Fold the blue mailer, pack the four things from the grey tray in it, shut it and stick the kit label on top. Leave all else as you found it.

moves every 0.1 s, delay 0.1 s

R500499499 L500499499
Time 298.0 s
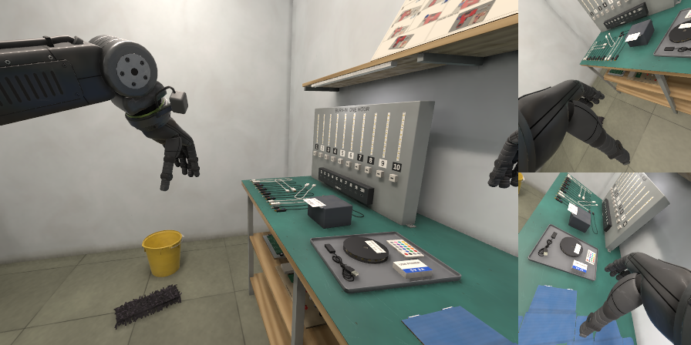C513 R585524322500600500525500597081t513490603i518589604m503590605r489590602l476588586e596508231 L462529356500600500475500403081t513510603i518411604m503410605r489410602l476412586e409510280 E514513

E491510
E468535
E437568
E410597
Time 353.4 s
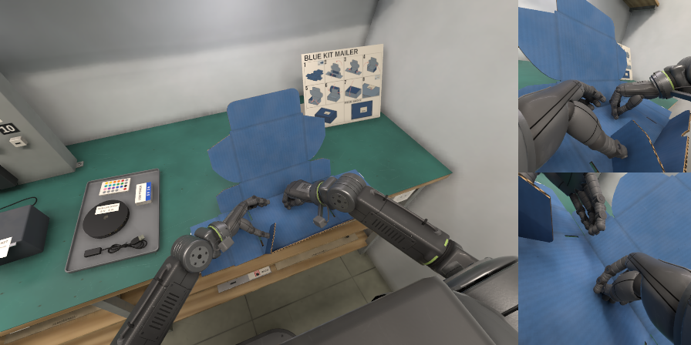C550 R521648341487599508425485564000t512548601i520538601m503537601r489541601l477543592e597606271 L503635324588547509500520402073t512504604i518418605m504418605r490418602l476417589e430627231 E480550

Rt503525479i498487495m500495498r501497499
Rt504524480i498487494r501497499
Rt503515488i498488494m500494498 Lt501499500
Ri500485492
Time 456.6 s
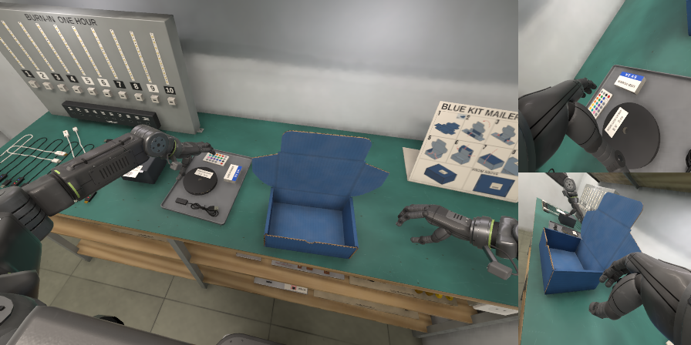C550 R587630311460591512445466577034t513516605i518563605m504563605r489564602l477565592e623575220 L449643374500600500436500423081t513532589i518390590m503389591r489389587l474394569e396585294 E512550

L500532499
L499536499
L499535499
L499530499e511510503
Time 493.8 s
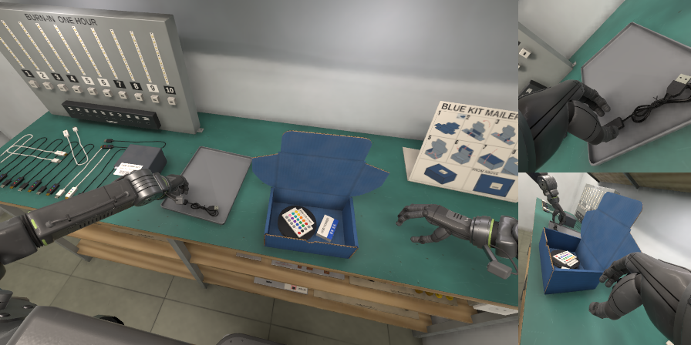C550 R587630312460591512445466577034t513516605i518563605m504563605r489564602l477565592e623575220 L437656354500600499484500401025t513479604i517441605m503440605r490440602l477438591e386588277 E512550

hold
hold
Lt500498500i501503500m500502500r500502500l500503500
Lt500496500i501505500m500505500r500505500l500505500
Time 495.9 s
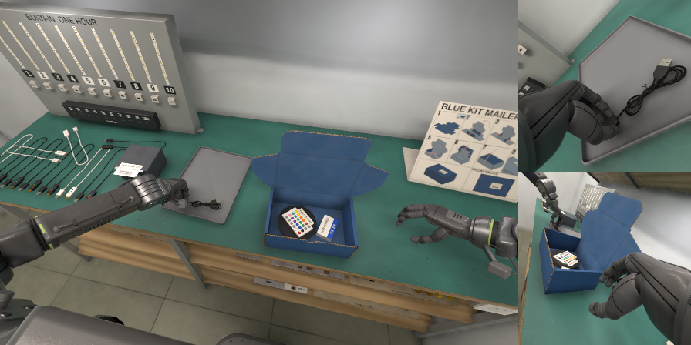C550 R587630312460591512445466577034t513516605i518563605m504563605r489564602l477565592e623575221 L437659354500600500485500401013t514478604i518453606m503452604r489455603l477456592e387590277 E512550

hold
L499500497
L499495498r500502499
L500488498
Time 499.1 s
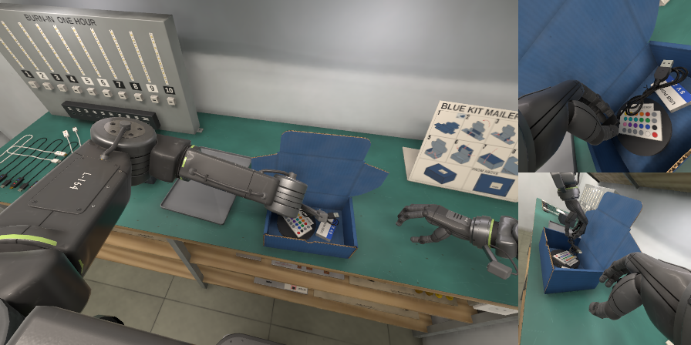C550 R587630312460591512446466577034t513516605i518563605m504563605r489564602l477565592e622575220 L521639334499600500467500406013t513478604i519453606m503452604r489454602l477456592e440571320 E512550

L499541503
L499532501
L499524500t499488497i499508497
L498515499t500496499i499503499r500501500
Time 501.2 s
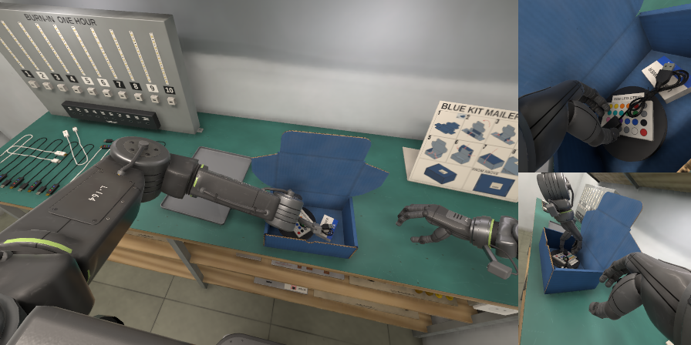C550 R587630312460591512445466577034t513516605i518563605m504563605r489564602l477565592e622575220 L522652335500600500467500406029t513482604i518440605m503440605r489439602l477438592e443579318 E512550

L498454492e496469509
L498461492e500468508
L498474495e502474506
L498486497
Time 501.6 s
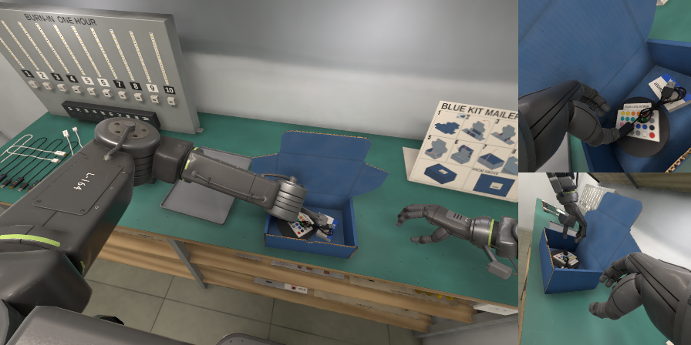C550 R587630312460591512445466576034t513516605i518563605m504563605r489564602l477565592e622575220 L522638333501600500466500406029t513482604i518440605m503440605r489439602l477438592e441570321 E512550

hold
hold
hold
hold
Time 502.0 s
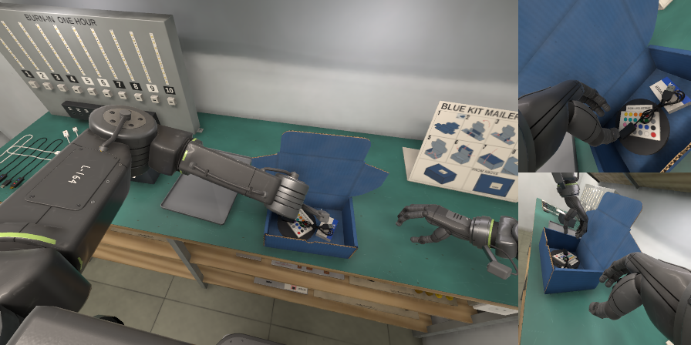C550 R587630312460591512445466577034t513516605i518563605m504563605r489564602l477565592e622575220 L521635332500600500467500406029t513482604i518440605m503440605r489439602l477438592e441566321 E512550

hold
L499499500
L498499500
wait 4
R499495499e500496501 L499495499e500496500
R499488499e500489501 L499488499e501489500
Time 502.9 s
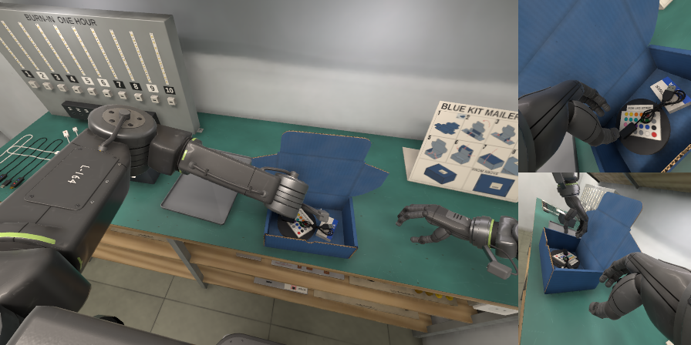C550 R587630312460591512445466577034t513516605i518563605m504563605r489564602l477565592e622575220 L521635332500600500467500406029t513482604i518440605m503440605r489439602l477438592e441566321 E512550

R499481499e500483501 L499481499e501482500
R499479499e500482501 L498480499e501481500
R499485499e499487501 L498485499e501486500
hold
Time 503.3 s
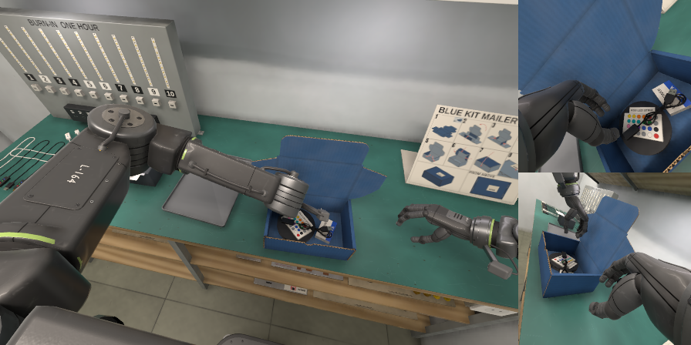C550 R587630312460591512445466576034t513516605i518563605m504563605r489564602l477565592e622574220 L521634332500600500467500406029t513482604i518440605m503440605r489439602l477438592e441566321 E512550

hold
hold
hold
R498498499
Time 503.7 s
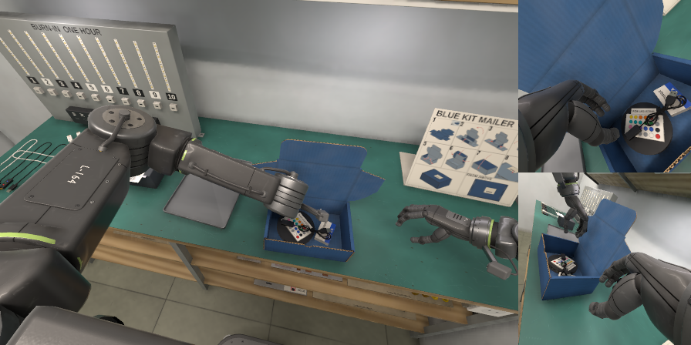C550 R587631312460591512446466577034t513516605i518563605m504563605r489564602l477565592e622575220 L521635332500600500467500406029t513482604i518440605m503440605r489439602l477438592e441566321 E512550

L499499499
R497495500t500499500i500501500 L496500499501501499500t500497500i500503500m500503500r500503500l500503500
R493484503500502502500 L486503496503503497500t500496499i500501500m500501500
R488470507499504505500i500501500m500501500r500501500l500501500 L476506493504506495500t500499500i500499500
R482455510499507507500t500499500 L467508490506508494500t500496500i500504500m500504500r500505500l500504500
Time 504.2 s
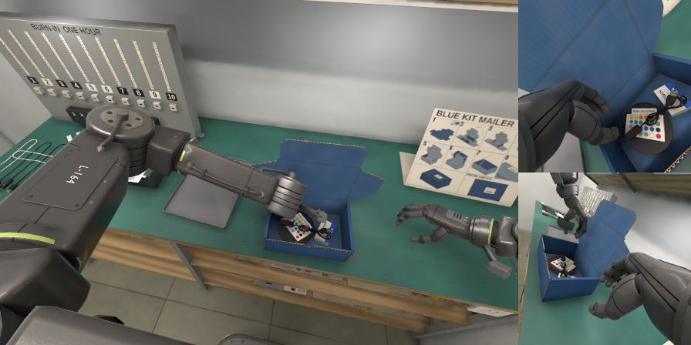C550 R586629312460591512446465577035t513515605i518563605m504563605r489564602l477565592e622574220 L520635332501600501466501406025t513479604i518442605m503442605r489442602l477440592e439567321 E512550

R477445513499508508500t500499500i500501500m500502500r500501500l500501500 L463509488506509493500i500504500r500505500l500505500
R475440514499509509500t500499500r500501500 L464509489506509493500t500496500i500504500m500505500r500505500e456506487
R473440517500510509500t500499500i500501500r500501500l500501500 L470508490505507494500t500496500i500504500m500505500r500504500l500504500e462504488
R468443520500511509500t500499500 L480505493503505496500i500504500m500504500e475502491
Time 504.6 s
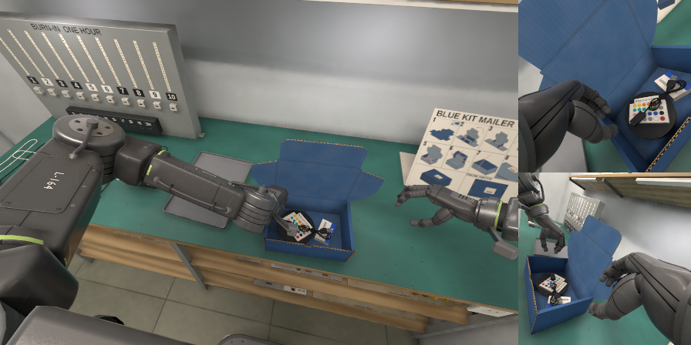C550 R580613316454587515456463581037t513515605i518564605m504565605r489565602l477566592e624569220 L510638330509599507457510410018t513476604i518445605m503446605r489447602l477445592e426569318 E512550

R463450524501512508500 Lt500497500i500504500e488501495
R456459529502514506500 Li500501500
R451468533503515504500 Lt500501500
R446476536504515503500 Lt500499500i500501500
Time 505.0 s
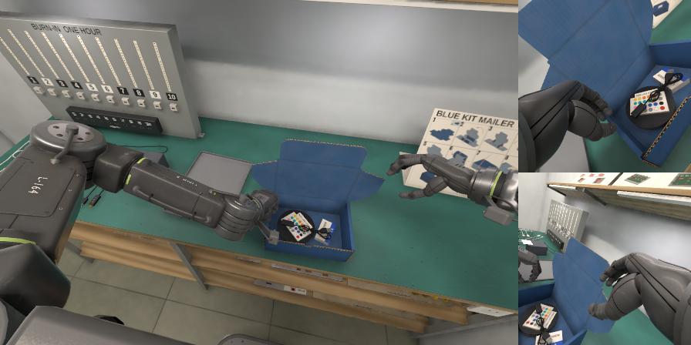C550 R569597324449583521470460586039t512514605i518565605m504565605r489565602l477567592e624568226 L505639328513599509454514412011t513472604i518449605m503450605r489449602l477447592e419570316 E512550

R443481537505515502500 Lt500493498i500504499m500502499
R442484538506516501500 Lt501488496i500506498m500503499
R445485537506516501500 Lt500501500i500499500m500499500
R454487532505515501500 Lt500500501i500499500m500500501
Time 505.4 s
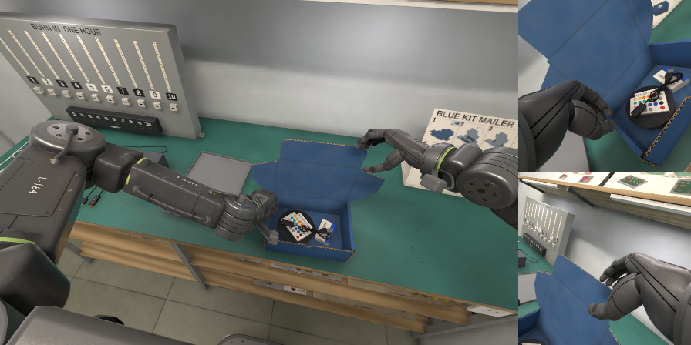C550 R552590337452581532484456588039t513514605i518565605m504565605r489565602l477567592e619577241 L505639328513599509454514412002t513467603i518452604m503451604r489449602l477447592e419570316 E512550

R465489524504512501500 Lt500497499i500502500m500501500
R479494514 Lt501491497i500505499m500503499
R490497506 Lt499505501i500498501m500499500
hold
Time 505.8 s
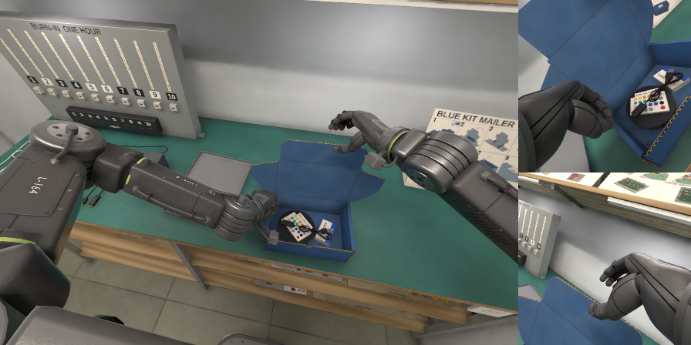C550 R539586346456579542497452588039t513514605i518565605m504565605r489565602l477567592e610587255 L505639328513599509454514412000t514463602i518453604m503452604r489449602l477447592e420570316 E512550

Li500497501
hold
hold
hold
hold
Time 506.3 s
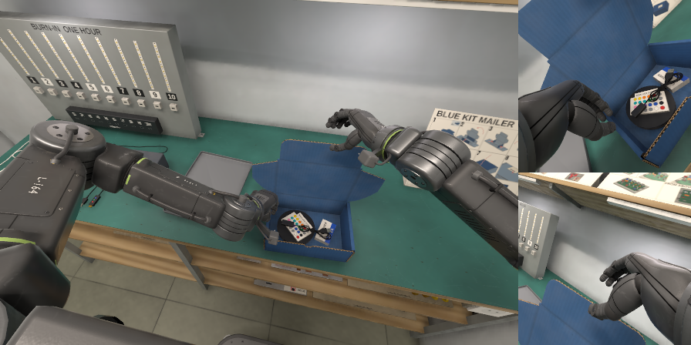C550 R539586347456579543498451587039t513514605i518565605m504565605r489565602l477567592e609588256 L505639328513599509454514412009t512471604i518450605m503450605r489449602l477447592e420570316 E512550

R499501499
hold
hold
hold
hold
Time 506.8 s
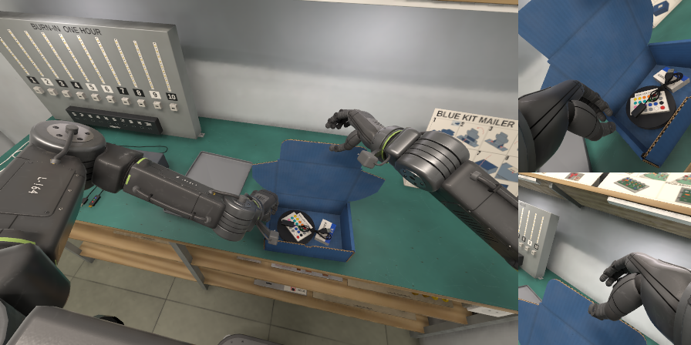C550 R539587347456579543498451587039t513514605i518565605m504565605r489565602l477567592e608588256 L505639328513599509454514412009t512471604i518450605m503450605r489449602l477447592e419570316 E512550

Le495511495
Le489527487
L500500499e484540480
Le484546475
Le486548471
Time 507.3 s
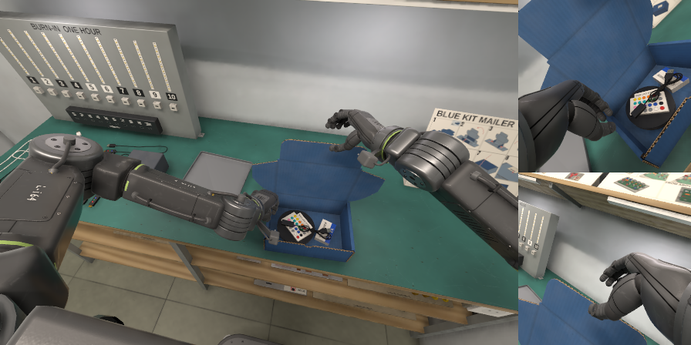C550 R539587347456579543498452587039t513514605i518565605m504565605r489565602l477567592e608588256 L505639328512599509454514412009t512471604i518450605m503450605r489449602l477447592e417576313 E512550

Le490547469
Le493547466
Le497546464
Le501546462
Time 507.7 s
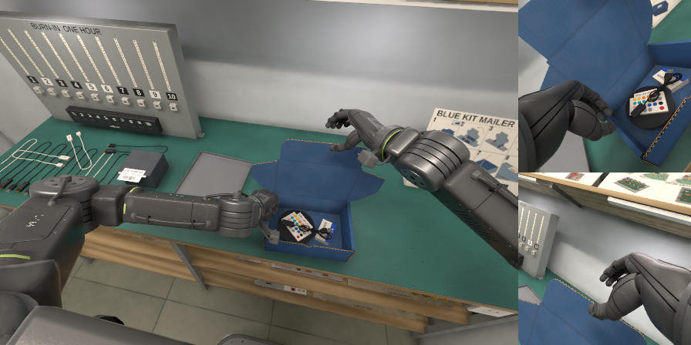C550 R539586347456579543498452587039t513514605i518565605m504565605r489565602l477567592e608588256 L505639328512599508454513412009t512471604i518450605m503450605r489449602l477447592e413591303 E512550

Le505543462
Le505532471
hold
hold
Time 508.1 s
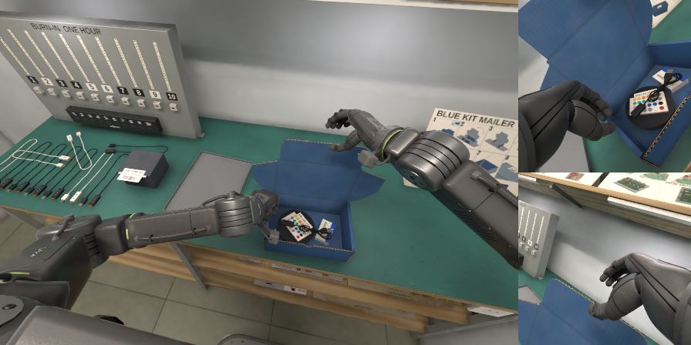C550 R539587347456579543498451587039t513514605i518565605m504565605r489565602l477567592e608588257 L505639328513599508454513412009t512471604i518450605m503450605r489449602l477447592e414605292 E512550

hold
L499499499
L499499499
R499500498t500502500i500499500m500499500r500498500 L499500499t500499500i500502500m500501500r500502500l499501500
R500508499t500504500i500498500l499499500 L500504499t501498500m500501500l499503500
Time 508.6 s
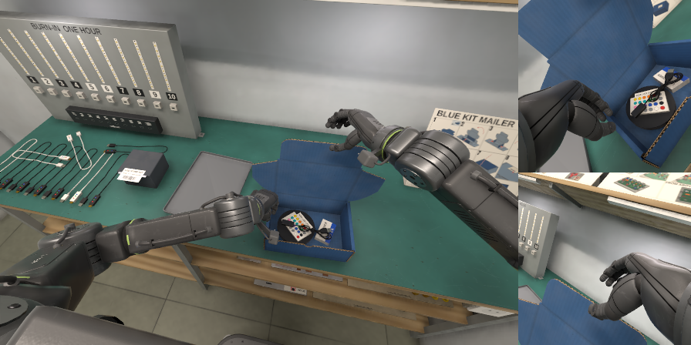C550 R539586347456579543498451587039t513514605i518565605m504565605r489565602l477567592e608588257 L505639328513599509454514412009t512471604i518450605m503450605r489449602l477447592e414606290 E512550

R500519501499500500500t500501500i500499500r500499500l499500500 L500510499t502489497i500506498m500503499r500506500l500506500
R500527501497500500500t500503500i500498500r500497500l500496500 L500515499t500497500i500504500m500503500r500504500l500503500
R499530500497500500500t501514497i499492499m500496499r500495500l500495500 L500518499t500498501i500504501m500504501r500506500l500505500
R499529499496500500500t500504500i500496500m500497500r500496500l500497500 L499518499i500503501m500504501l500504500
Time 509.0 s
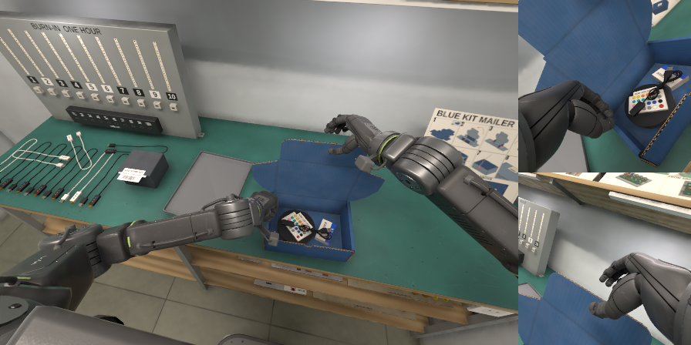C550 R539591347456579542498452588035t513516605i518563605m504564605r489563602l477566592e608590256 L505642328513599509454514412000t513465603i518454605m503453604r489454602l477452592e414607289 E512550

R499527499496500501500i500498500m500496500l500497500 L499516499t500498500i500504499m500505500
R500519498t500504499i500497499m500499500 L499512499t500493498i499506498m500503499
R500511499t500498500i500500501l500499500 Lt503478489i498514494m500506496
Ri500501500m500498500 Lt505466478i498521489m501509494
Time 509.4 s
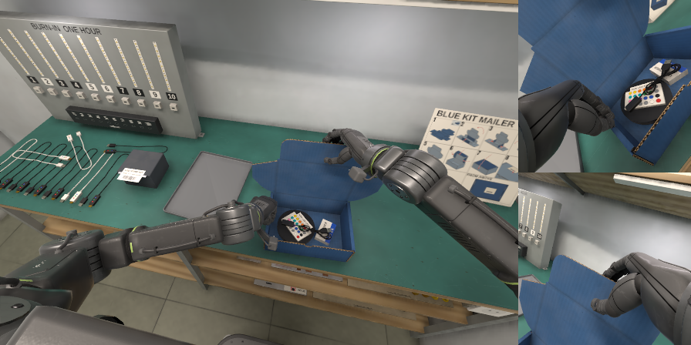C550 R539600347455581539498456590024t513522604i518558605m504560605r489560602l477561592e607593254 L505646328513599509454514412000t513466604i518457606m503458605r489458602l477456592e414609288 E512550

Rt500498501i500500501m500500501r500498500l500499500 Lt507463473i496524486m501510494
Rt500502501i500494500m500496501r500495500l500495500 Lt507469477i495520488
Ri500495500m500496500r500495500
Rt500504500i500493500m500495500r500495500l500495500 Li497520488
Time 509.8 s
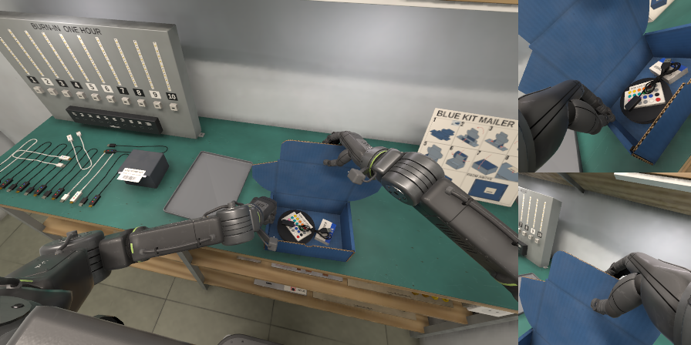C550 R539602348455581538498457590024t513522604i518557606m504559605r489557602l477560592e607593254 L505647328513599509454514412000t512456601i518461604m504459603r489458602l477456592e414609287 E512550

Rt500505500i500494500m500495500r500495500l500495500 Lt507471478
Rt500505500i500493500m500495500r500495500l500494500
Rt500505500i500493500m500495500r500495500l500494500
Rt500505500i500493500m500495500r500495500l500494500 Lt506475483i497518490m500508497
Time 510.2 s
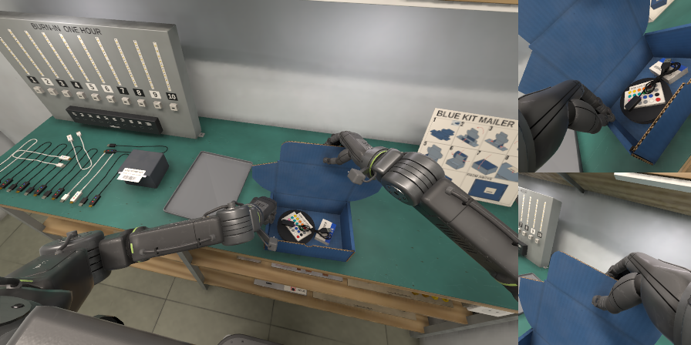C550 R539601348455581538498457590011t513527605i518550606m504553605r489551602l477553592e607593254 L505647328513599509454514412000t512456601i518461604m504459603r489458602l477456592e414609287 E512550

Rt500505500i500494499m499495500r500495500l500494500 Lt503482488i499513494m500505499
Rt499500500i500497499m499495500r500495500l500495500 Lt501489493i500508496m499503500
R500500499m500494500r500496500 Lt500497497i501504498m498500501
Rt500509497i500494498m500499499r500495500l500496500 Lt499505500i501498500m499498502
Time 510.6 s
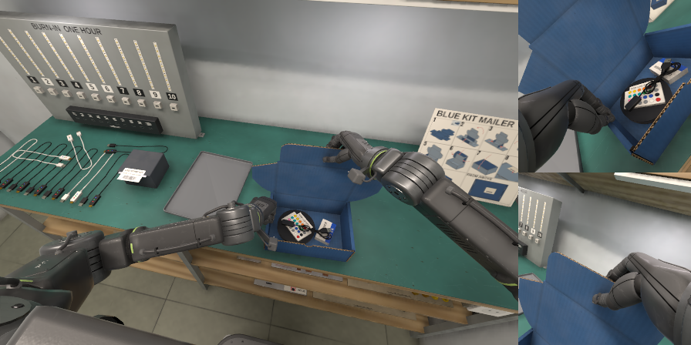C550 R539601348455581538498457590005t513528606i518544606m503547606r489545602l477545592e607593254 L505647329513599509454514412000t512457601i519461604m504460603r489458602l477456592e414609288 E512550

Rt502527489i499486494m501496497r500494500l500495500 Li499496502
Rt505540478i497478489m501493495 Lm499497503
Rt506544471i498474486m501491495
Ri500474485 Lt498503501
